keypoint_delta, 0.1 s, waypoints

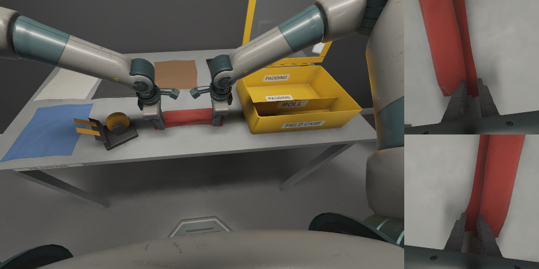R 56 512 437, -1 99 15, -9 -15 98, 23. L -171 513 419, -2 99 15, 10 15 -98, 23. Base. Head -6 54. Camera 1379, 0 82 58, 100 0 0

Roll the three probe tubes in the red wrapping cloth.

R500493507502499484502505485 L499493507503500485503505485 B500500500
